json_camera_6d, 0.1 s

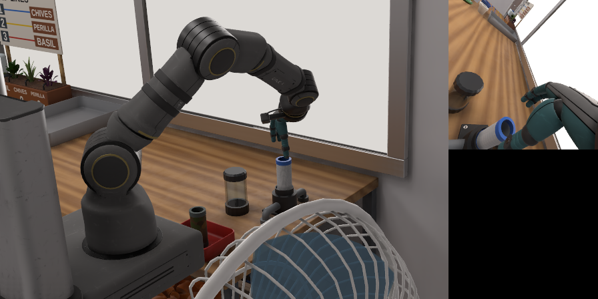R 132 -10 1634, 4 88 48, -22 -46 86, 72, tips 12 -4 105, 18 80 106, 3 80 106. Base. Camera 1528, -7 -93 -35
{"arm": {"position": [0.132, -0.010, 1.634], "rotation": [-0.975, 0.139, -0.174, -0.219, -0.456, 0.862], "gripper": 0.072, "thumb": [0.012, -0.004, 0.105], "index": [0.018, 0.080, 0.106], "middle": [0.003, 0.080, 0.106]}, "base": [0.000, 0.000, 0.000]}

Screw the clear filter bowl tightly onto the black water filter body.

{"arm": {"position": [0.082, -0.023, 1.636], "rotation": [-0.873, 0.234, -0.428, -0.473, -0.193, 0.860], "gripper": 0.078, "thumb": [0.012, -0.007, 0.105], "index": [0.017, 0.083, 0.105], "middle": [0.003, 0.084, 0.106]}, "base": [0.000, 0.000, 0.000]}
